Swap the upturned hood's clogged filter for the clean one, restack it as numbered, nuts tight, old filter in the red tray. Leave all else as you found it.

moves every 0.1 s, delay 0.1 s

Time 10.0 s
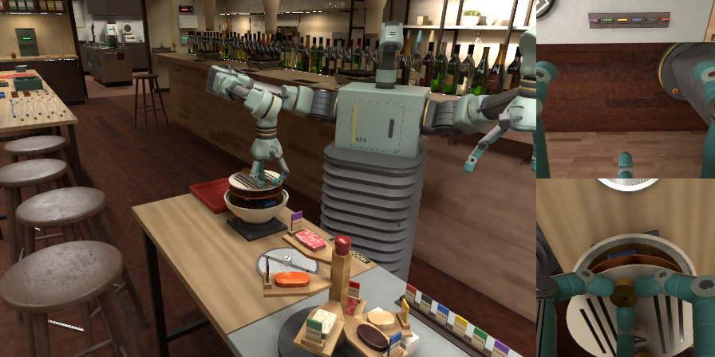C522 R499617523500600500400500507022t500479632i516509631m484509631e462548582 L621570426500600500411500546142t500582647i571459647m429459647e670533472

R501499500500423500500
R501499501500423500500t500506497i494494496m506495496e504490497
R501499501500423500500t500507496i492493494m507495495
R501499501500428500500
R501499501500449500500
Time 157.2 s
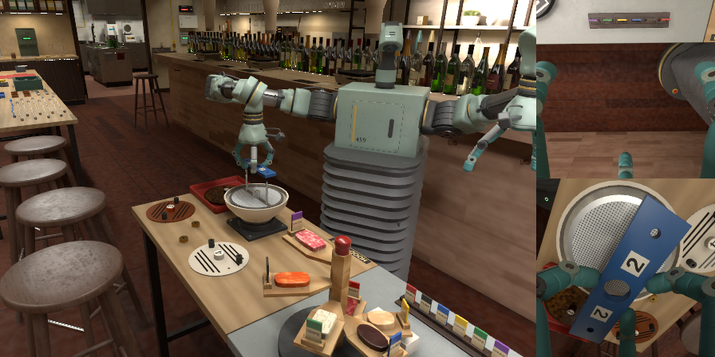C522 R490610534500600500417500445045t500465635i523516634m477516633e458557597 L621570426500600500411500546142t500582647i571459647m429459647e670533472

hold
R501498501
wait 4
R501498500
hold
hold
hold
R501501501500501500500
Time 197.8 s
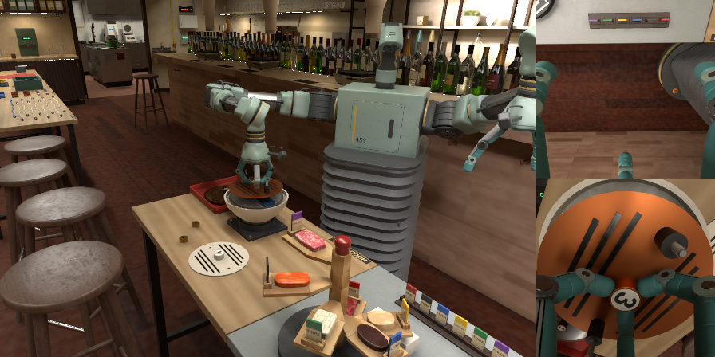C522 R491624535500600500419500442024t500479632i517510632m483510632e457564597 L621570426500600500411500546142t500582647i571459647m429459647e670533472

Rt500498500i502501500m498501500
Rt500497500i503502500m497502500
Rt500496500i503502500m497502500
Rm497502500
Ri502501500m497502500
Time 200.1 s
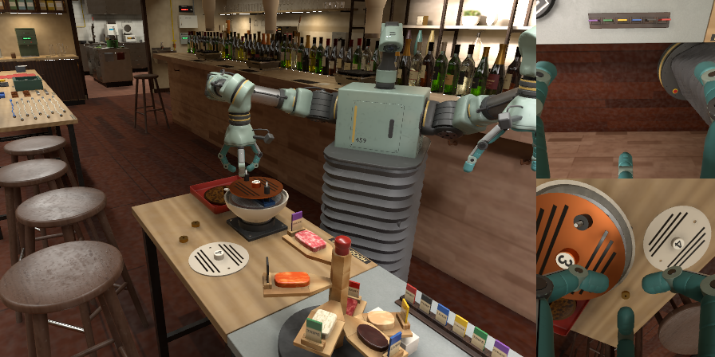C522 R480606514501600501419501442037t500473633i523513632m477513633e461553581 L621570425500600500411500546142t500582647i571459647m429459647e670533472

R474536454499501501500
R477544460
R481551465
R485556473
R489559479
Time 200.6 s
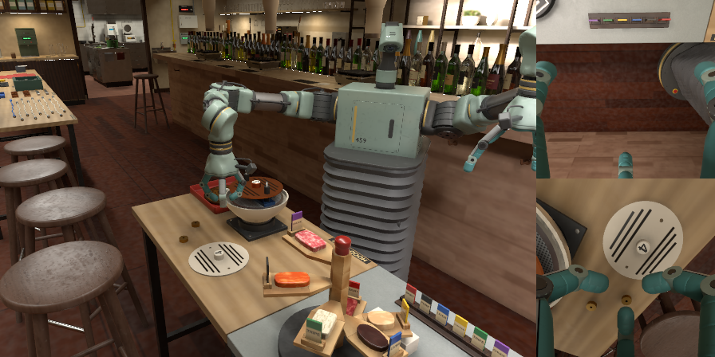C522 R469622494500600501418501442037t500473633i523513632m477513633e465561564 L621570425500600500411500546142t500582647i571459647m429459647e670533472

R492556487
R496550492
R498539497
R500528499499501500500
R500516501
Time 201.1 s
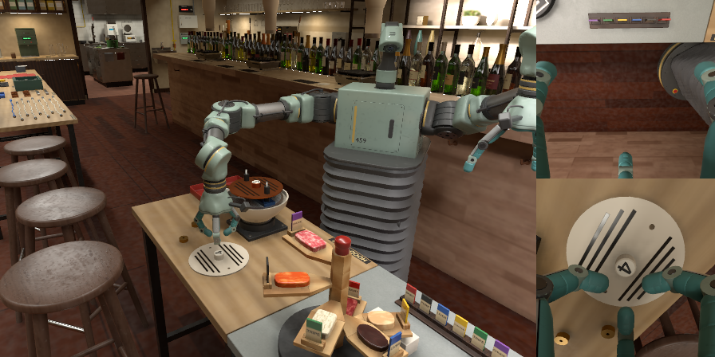C522 R466645487500600500418500442037t500473633i523513632m477513633e468574557 L621570425500600500411500546142t500582647i571459647m429459647e670533472

hold
hold
hold
R500508501
R500517501
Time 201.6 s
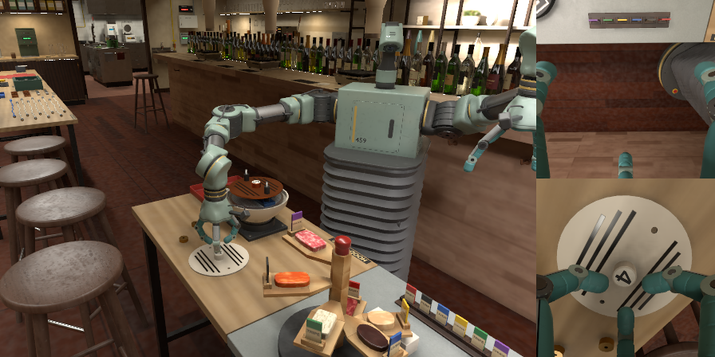C522 R466649487500600500418500443037t500473633i523513632m477513633e468576557 L621570426500600500411500546142t500582647i571459647m429459647e670533472

R500523501
R500521501
R500516501
R501510501
R501505501
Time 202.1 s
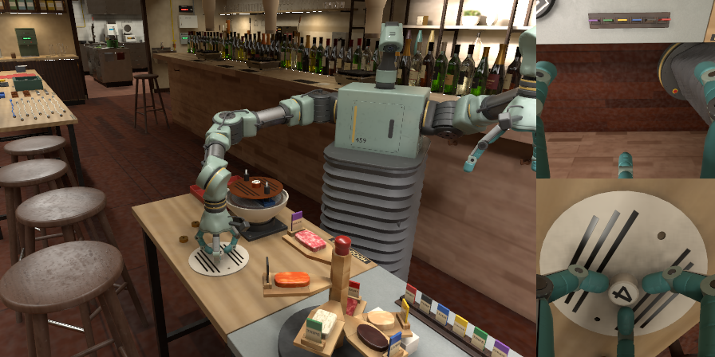C522 R465658487500600500418500443037t500473633i523513632m477513633e469581556 L621570425500600500411500546142t500582647i571459647m429459647e670533472

hold
hold
Rt500505500i497498500m504498500
Rt500506500i496498500m504497500
Ri496498500m504497500
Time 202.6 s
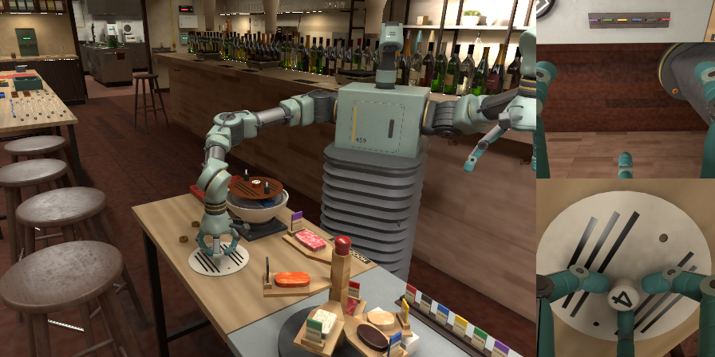C522 R465659487500600500418500443033t500475633i521512632m479513633e469582556 L621570425500600500411500546142t500582647i571459647m429459647e670533472

Rt500499500i496498500m504497500
Ri496497500m505497500
Rt500499499i500499500m501500499
Rt500505498i495497497m506497496
Rt500509495i490495493m510495492
Rt500507497i491495494m509495494
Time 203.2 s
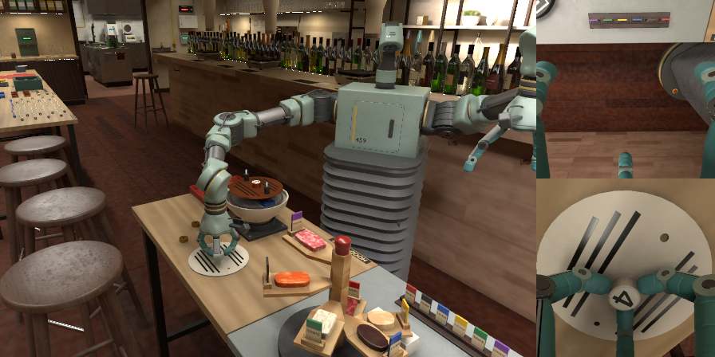C522 R465659487500600500418500443027t500477632i519510633m482510633e469582556 L621570425500600500411500546142t500582647i571459647m429459647e670533472

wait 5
R501497501
hold
hold
R500489502
R500480502
R500466501
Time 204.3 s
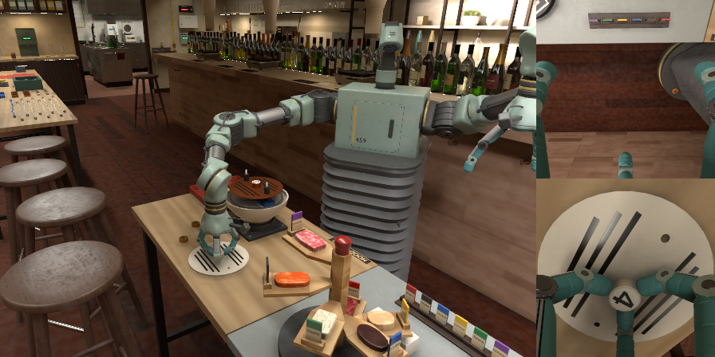C522 R465658487500600500418500443025t500478632i518509632m483509632e469582556 L621570425500600500411500546142t500582647i571459647m429459647e670533472

R501456501t500506497i491496495m509496495
R501444501t500507496i489495494m510495494
R501437501t500508495i488494493m512494493
R501432501i488494492m512494492
R501432501t500508495
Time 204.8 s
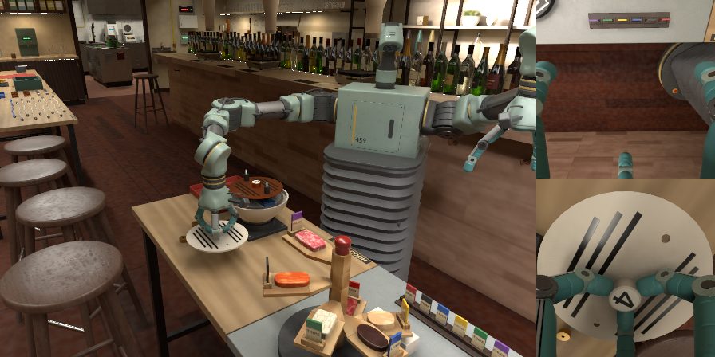C522 R465637487500600500418500443024t500479632i517510632m483510632e468571558 L621570425500600500411500546142t500582647i571459647m429459647e670533472

R501437502
R502443504
R506452511
R511460520501499500500
R518468534
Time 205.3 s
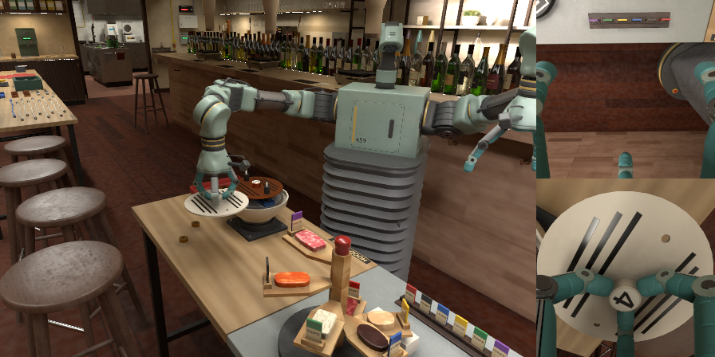C522 R466613489500600500418500443024t500479632i517510632m483510632e469556559 L621570425500600500411500546142t500582647i571459647m429459647e670533472

R524473545
R528478554e485495544
R531483557
R531489559500499500500
R532493558
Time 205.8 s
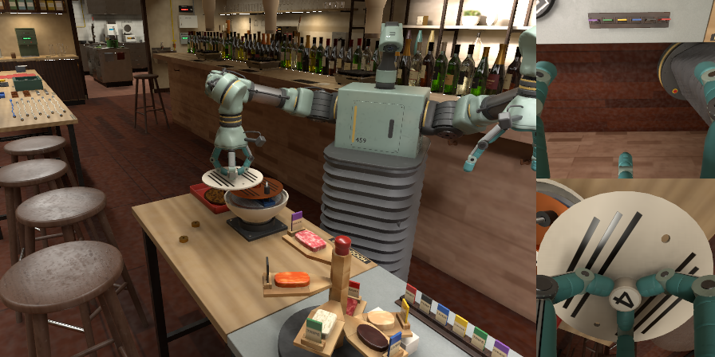C522 R477604508500600500418500442024t500479632i517510632m483510632e463551576 L621570426500600500411500546142t500582647i571459647m429459647e670533472

R531499557
R530503554
R526509547
R520514537501499499500
R513517524
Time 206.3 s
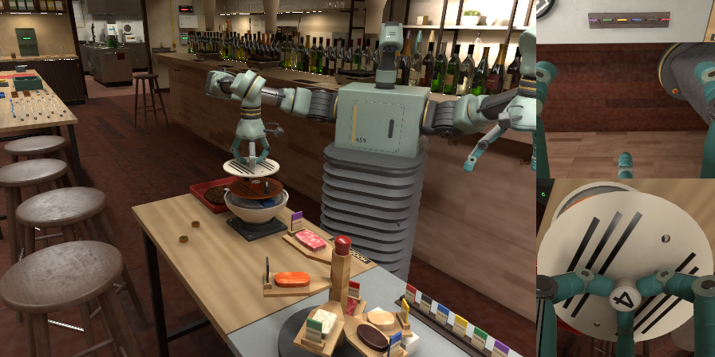C522 R489605531499600499419499442024t500479632i517510632m483510632e459553593 L621570426500600500411500546142t500582647i571459647m429459647e670533472

R507518513
R503513505
hold
hold
hold
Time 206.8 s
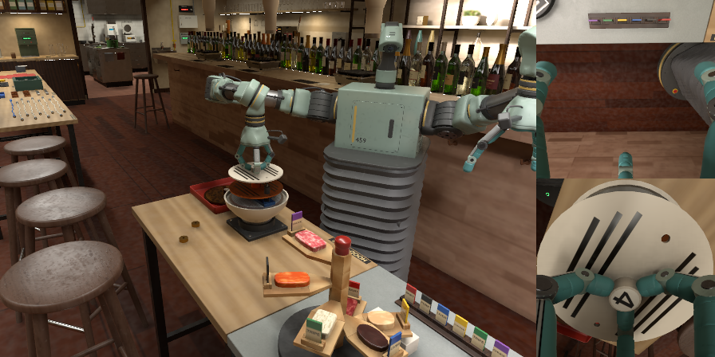C522 R491611536500600500419500441024t500479632i517510632m483510632e458557597 L621570425500600500411500546142t500582647i571459647m429459647e670533472

hold
R501499500
R502501500
R502503500
R501505501
R501505501
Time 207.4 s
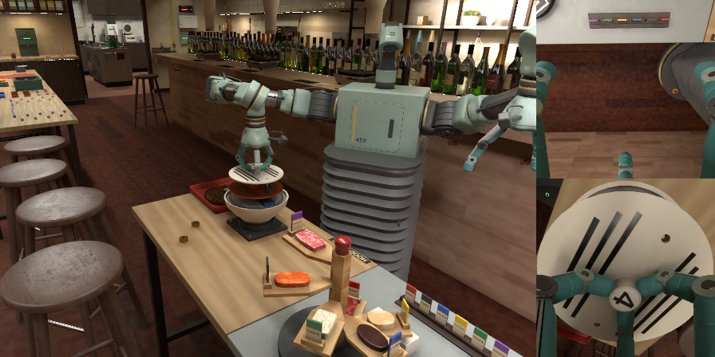C522 R491612535500600500419500441024t500479632i517510632m483510632e458558597 L621570426500600500411500546142t500582647i571459647m429459647e670533472

R501505501
R501505501
R501505501
R501505501
R500505501
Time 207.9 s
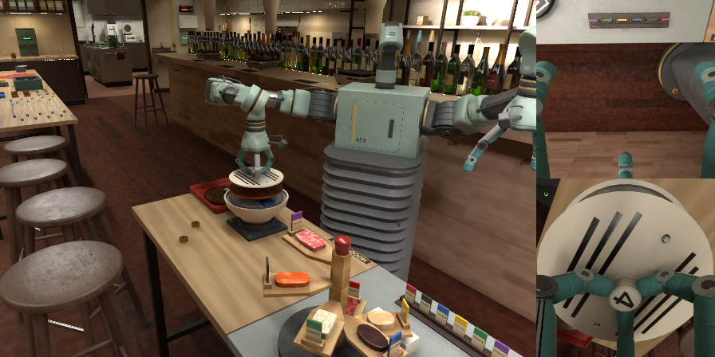C522 R491616535500600500419500441024t500479632i517510632m483510632e458559597 L621570426500600500411500546142t500582647i571459647m429459647e670533472

R500504501
R500502501m512495493
R501500500
hold
hold
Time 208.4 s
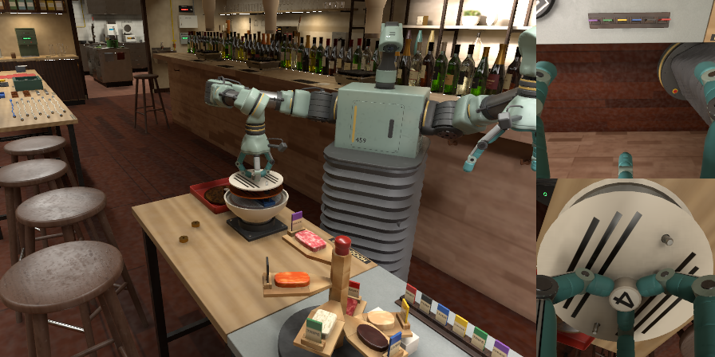C522 R491618535500600500419500441024t500479632i517510632m483510632e458560597 L621570426500600500411500546142t500582647i571459647m429459647e670533472

R502498501
R501498502
hold
R500499502
hold
R500499501
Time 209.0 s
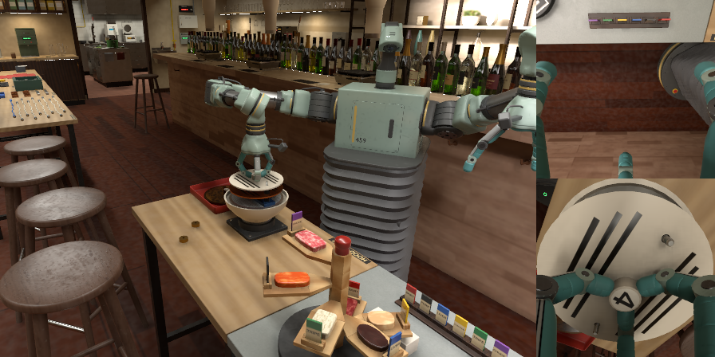C522 R491618536500600500419500441024t500479631i517510632m483510632e458561597 L621570426500600500411500546142t500582647i571459647m429459647e670533472

R501498500
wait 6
R501499501
hold
hold
R501500501t500504498i493497497m507497497
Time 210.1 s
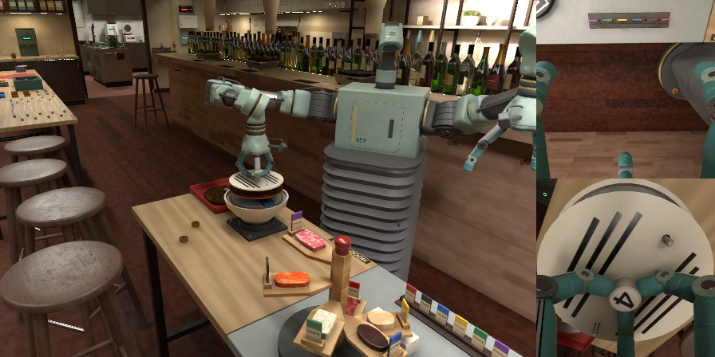C522 R492618535500600500419500441024t500479631i517510632m483510632e458561597 L621570426500600500411500546142t500582647i571459647m429459647e670533472

Rt500500501i499500500m501500500
Rt500498500i501501500m499501500
Rt500497500i502501500m498501500
Rt500496500i503502500m497502500
Ri503501500
Rt500498500m498501500
R500498501i502501500m498501500
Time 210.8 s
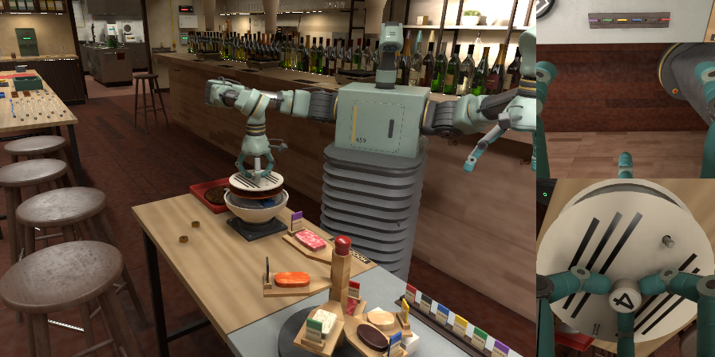C522 R492618535500600500419500441032t500475632i520512632m480512632e458561597 L621570425500600500411500546142t500582647i571459647m429459647e670533472

Rm498501500
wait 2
Rm499500500
R501493501
R501483501
R499473500t500500501
R496468498500501500500
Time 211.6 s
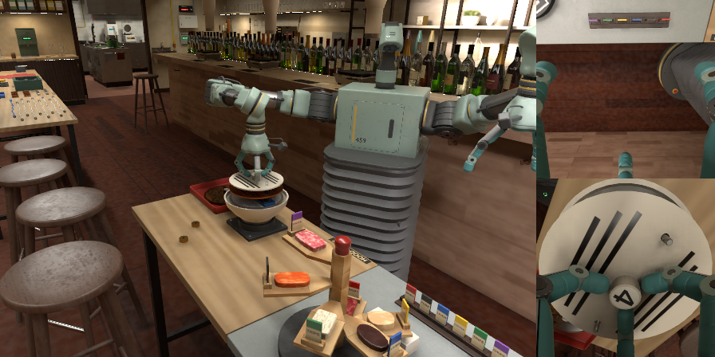C522 R491616535500600500419500441036t500474632i522513632m477513632e458560597 L621570426500600500411500546142t500582647i571459647m429459647e670533472

R487470495500503500500
R475476490500504500500
R462483484500505500500
R452491479500505500500
R446498476500506501500
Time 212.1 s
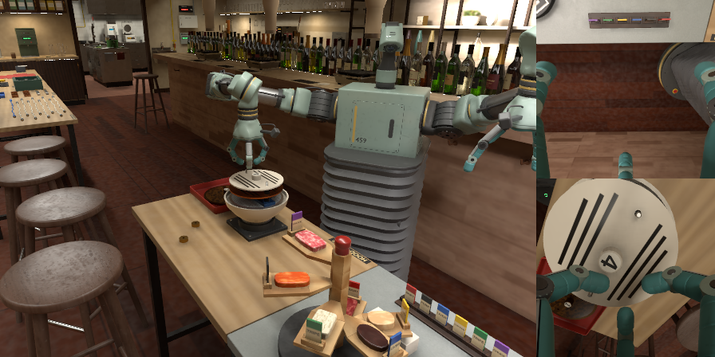C522 R484605532500600500417501444036t500474633i522513632m477513632e459555597 L621570426500600500411500546142t500582647i571459647m429459647e670533472

R443505476500506501500
R443512476499507501500
R444519477499507501500
R447526478499507501500
R451533480500507501500
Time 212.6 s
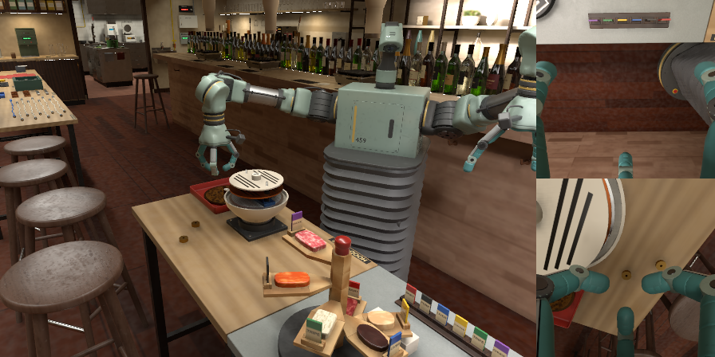C522 R460608521501600500412501452036t500474633i522513632m477513632e459555592 L621570426500600500411500546142t500582647i571459647m429459647e670533472

R456539481500508501500
R462546483500508501500
R468551486499507501500
R475555489499506501500
R482554493499506501500
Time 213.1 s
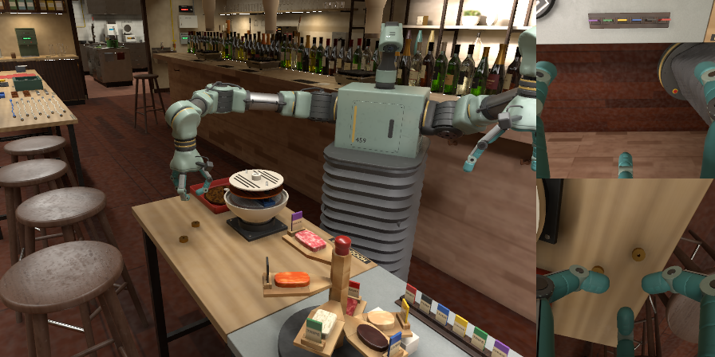C522 R441625513501600501407501462036t500474633i522513632m477513632e460563581 L621570425500600500411500546142t500582647i571459647m429459647e670533472

R489551496499506500500
R494542498499505500500
R498532499500505501500
R500521500500504501500
hold
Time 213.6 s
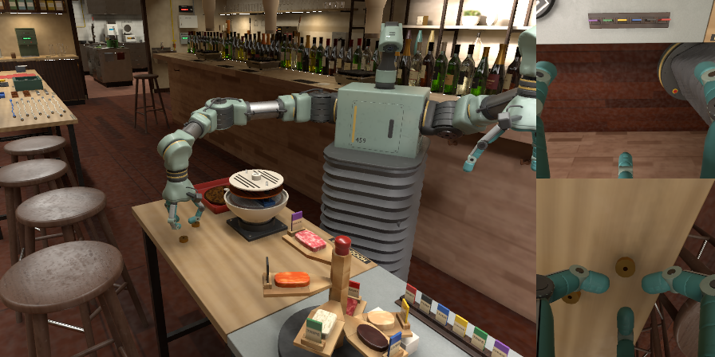C522 R436646510501600500405501470036t500474633i522513632m477513632e460575576 L621570426500600500411500546142t500582647i571459647m429459647e670533472

hold
hold
hold
R501509501
R501519501
R501525501
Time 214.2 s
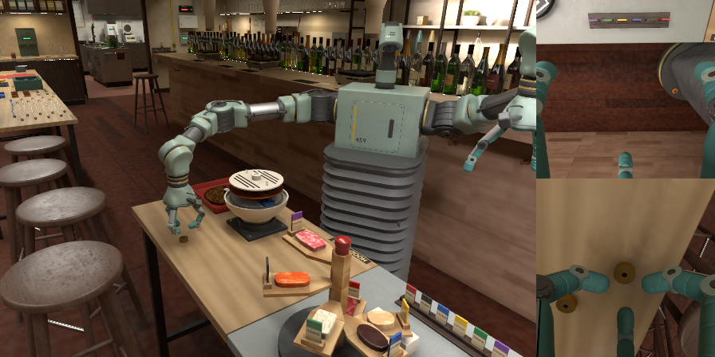C522 R436650510500600500404500472036t500474633i522513632m477513632e461576575 L621570426500600500411500546142t500582647i571459647m429459647e670533472

R501522501
R501516501
R501511501
hold
hold
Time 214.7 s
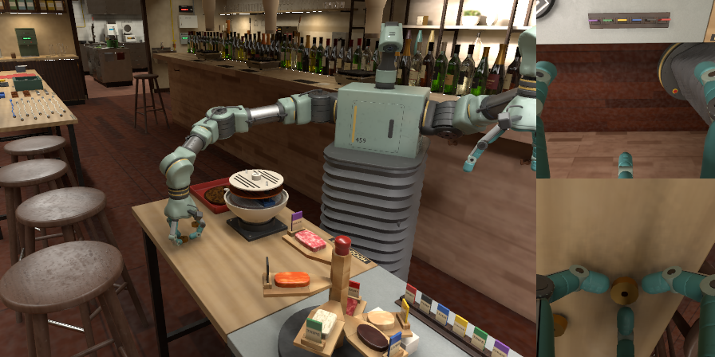C522 R436659510500600500404500472036t500474633i522513632m477513632e461582574 L621570426500600500411500546142t500582647i571459647m429459647e670533472

hold
Rt500504500i497498500m503498500
R501499501t500505500i496498500m504498500
Rt500505500m504498500
Rt500504500i496498500m504498500
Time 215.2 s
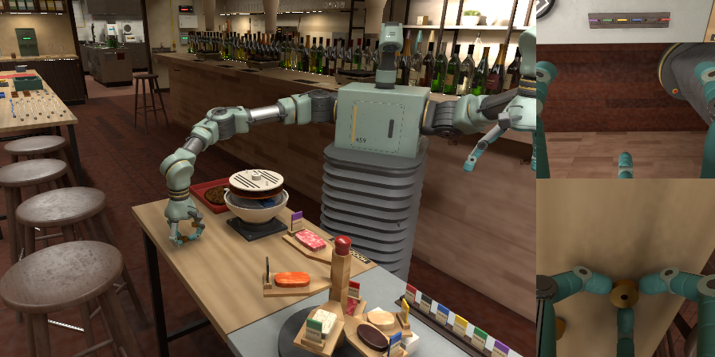C522 R436660510500600500404500472030t500478633i520511632m480512632e461582574 L621570426500600500411500546142t500582647i571459647m429459647e670533472

Rt500503500i496498500m504498500
Rt500499500i499500500m501500500
Rt500501498i496497497m504498497
Rt500504496i493495495m508495495
Rt500507496i490494494m510494494
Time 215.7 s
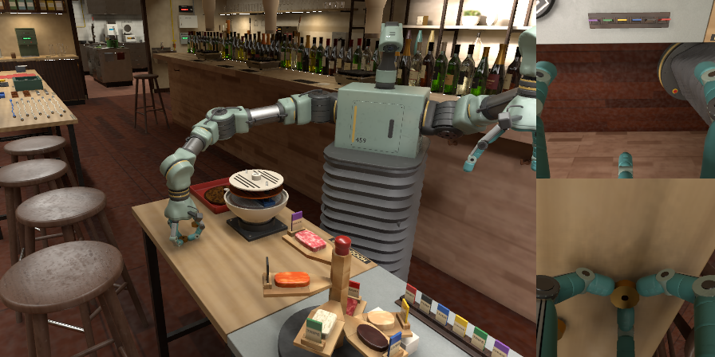C522 R436660510500600500404500472024t500480632i517510632m483510632e461582574 L621570426500600500411500546142t500582647i571459647m429459647e670533472

hold
Rt500507497i491495495m509495495
hold
hold
R501489501t500507496
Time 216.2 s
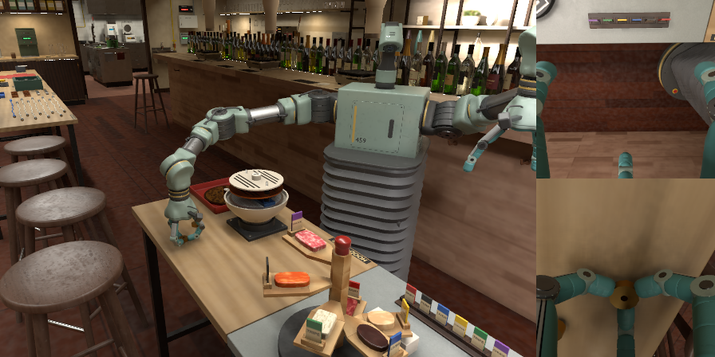C522 R436660510500600500404500472021t500480632i516509631m485509631e461582574 L621570426500600500411500546142t500582647i571459647m429459647e670533472

R501478501
R501463501500498500500
R502451501500496500500
R507442501500491500500
R513436503500487500500t500508495i490495494m509493494
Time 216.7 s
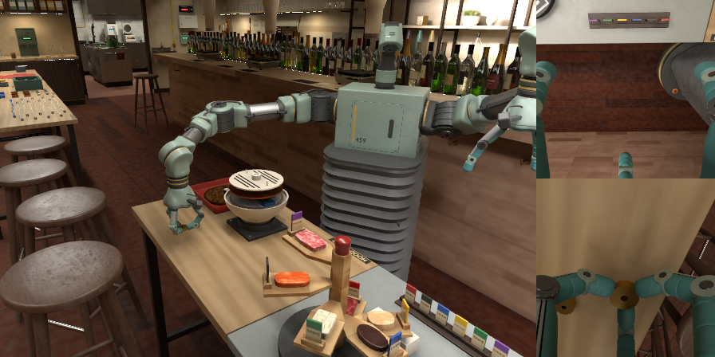C522 R436648510500600500405500469021t500481632i516509631m485509631e461577575 L621570426500600500411500546142t500582647i571459647m429459647e670533472

R522436505500483500500
R529438506500481500500t500508496
R538444508500479500500
R545448508500477499500
R551455510501475499500
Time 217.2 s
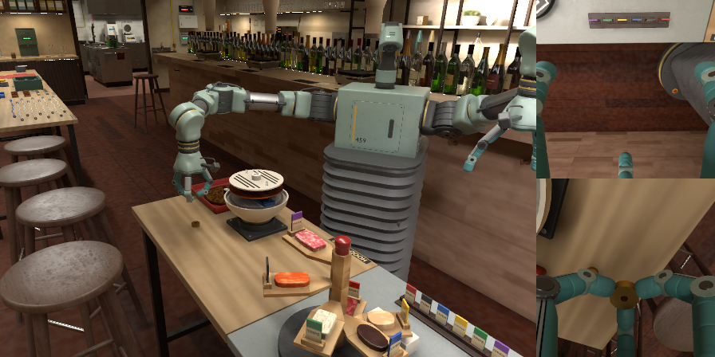C522 R447622512499600499416499445021t500481632i515509631m484509631e460562582 L621570426500600500411500546142t500582647i571459647m429459647e670533472

R555460511501474499500
R559467511501474500500
R562472511500474500500
R564479512500474500500
R565484512500475499500
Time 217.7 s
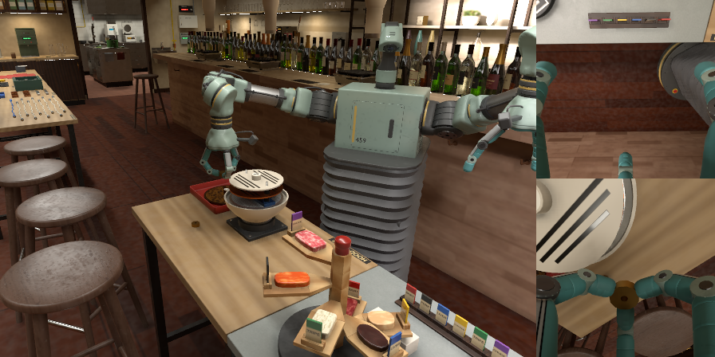C522 R471607517499600500443499418021t500481632i515509631m484509631e460553586 L621570426500600500411500546142t500582647i571459647m429459647e670533472

R564492512500477499500
R561499512500479499500
R551509510500481499500i491494494
R538516508501482499500
R523521505500486499500
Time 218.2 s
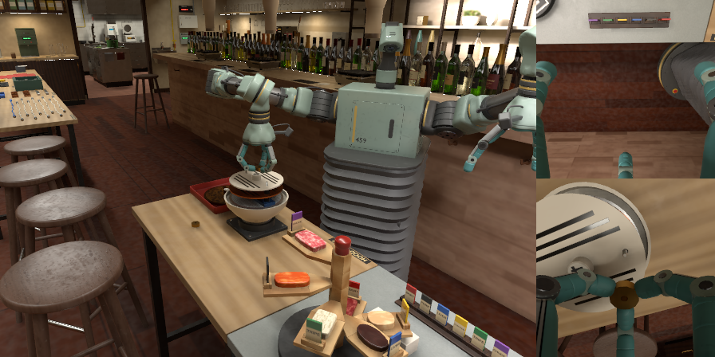C522 R496606521500600500472500404021t500481632i515509631m484509631e461550584 L621570426500600500411500546142t500582647i571459647m429459647e670533472

R511521503500491500500t500505497i495496497m506496497
R504515502500496500500
hold
hold
hold
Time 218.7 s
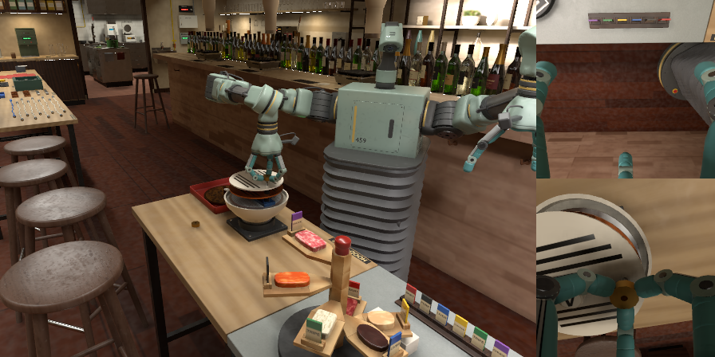C522 R500613522500600500483500401022t500480632i516509631m484509632e461554581 L621570426500600500411500546142t500582647i571459647m429459647e670533472

hold
R500500501
R499502501
R500504501
R500504501
R501504501
